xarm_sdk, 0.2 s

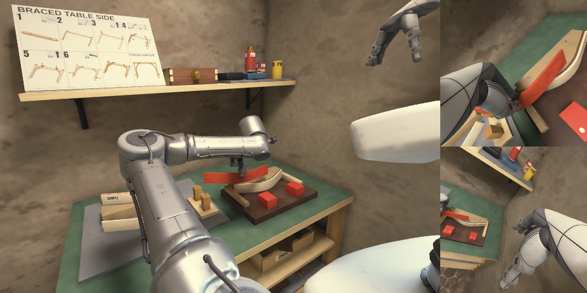R 469 -323 560, 0 0 -100, 100 0 0, 104, tips 9 -10 133, 25 112 135, 7 113 135, -11 113 131. L 676 48 158, -1 2 -100, -99 -13 0, 0, tips 17 -43 133, 18 -57 135, 7 -49 68, -11 -46 60. Base. Camera -45 267 525, 93 -18 -32, -20 -98 -3
right.set_servo_cartesian([469.0, -322.7, 559.7, -179.9, -0.1, 90.0])
right.set_gripper_position(850)
right.move_thumb(8.8, -10.0, 133.1)
right.move_index(24.9, 112.3, 134.9)
right.move_middle(6.5, 112.7, 135.3)
right.move_ring(-11.4, 113.1, 131.3)
left.set_servo_cartesian([675.5, 47.7, 157.8, 179.8, 1.3, -82.4])
left.set_gripper_position(0)
left.move_thumb(17.3, -42.5, 133.3)
left.move_index(17.9, -57.5, 135.4)
left.move_middle(6.8, -48.8, 67.9)
left.move_ring(-10.7, -46.2, 60.0)
base.move(0.0, 0.0, 0.0)

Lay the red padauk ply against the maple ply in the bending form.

right.set_servo_cartesian([469.0, -323.0, 559.7, -179.8, -0.1, 90.0])
right.move_thumb(8.8, -9.9, 133.1)
left.set_servo_cartesian([684.1, -9.8, 157.8, 179.7, 1.2, -74.3])
left.move_thumb(22.0, -81.6, 110.8)
left.move_index(26.8, -16.8, 108.9)
left.move_middle(6.8, -48.6, 67.7)
left.move_ring(-10.7, -46.1, 60.3)
base.move(0.1, 0.0, 0.0)
